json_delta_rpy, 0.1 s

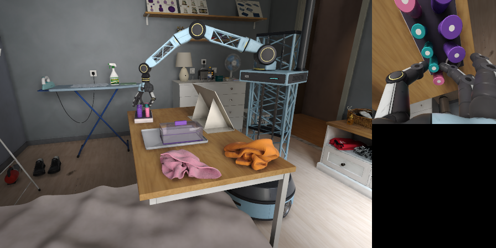R 673 -617 865, 0 -3 -100, 63 -77 3, 24, tips 0 -25 175, 30 94 177, 0 22 178, -30 100 175. Base. Camera 1487 837 1223, -61 -73 -30, -77 64 0

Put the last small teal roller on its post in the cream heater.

{"arm": {"grip": 0.20}}
